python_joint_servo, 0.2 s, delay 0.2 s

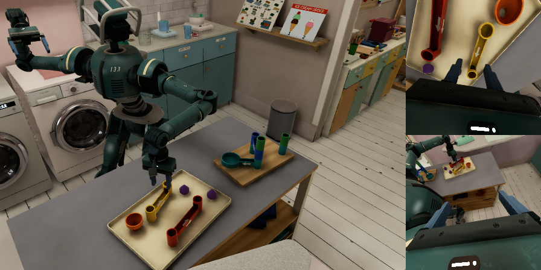R joints 58 78 11 124 -46 90 0, 266 -245 473, 41 73 -55, 89 -46 5, 110. L joints 87 74 -87 89 -91 90 19, 450 466 135, 1 0 -100, 8 -100 0, 50. Torso joints 370. Base. Camera 1092 899 889, -76 -32 -57, -39 92 1
right.servo_j([1.009, 1.367, 0.188, 2.160, -0.794, 1.574, 0.008])
right.gripper.move(0.110)
left.servo_j([1.524, 1.295, -1.519, 1.550, -1.588, 1.572, 0.339])
left.gripper.move(0.050)
torso.move(0.370)
base.move(0.000, 0.000, 0.000)

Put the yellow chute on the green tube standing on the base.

right.servo_j([1.012, 1.369, 0.184, 2.158, -0.793, 1.573, 0.007])
left.servo_j([1.528, 1.226, -1.533, 1.502, -1.587, 1.571, 0.327])
